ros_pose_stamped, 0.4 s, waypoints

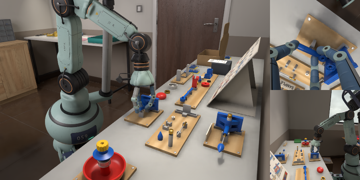R 381 158 832, 15 -7 -99, -43 89 -13, 32, tips 0 -45 147, 11 6 148, -12 6 147. Base. Camera 963 -249 1202, -78 50 -39, 55 84 -2
pose: {position: {x: 0.3811, y: 0.1580, z: 0.8323}, orientation: {x: -0.226, y: 0.970, z: -0.053, w: 0.066}}
gripper: {position: 0.0318}
thumb: {thumb_x: 0.0000, thumb_y: -0.0453, thumb_z: 0.1466}
index: {index_x: 0.0114, index_y: 0.0060, index_z: 0.1479}
middle: {middle_x: -0.0122, middle_y: 0.0059, middle_z: 0.1474}
base: {forward: 0.0000, left: 0.0000, turn_left: 0.000}

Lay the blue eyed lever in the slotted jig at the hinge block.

pose: {position: {x: 0.3796, y: 0.1601, z: 0.8307}, orientation: {x: -0.225, y: 0.972, z: -0.037, w: 0.065}}
gripper: {position: 0.0168}
thumb: {thumb_x: 0.0000, thumb_y: -0.0412, thumb_z: 0.1463}
index: {index_x: -0.0023, index_y: 0.0016, index_z: 0.1415}
middle: {middle_x: 0.0024, middle_y: 0.0016, middle_z: 0.1404}
base: {forward: -0.0002, left: 0.0000, turn_left: 0.000}
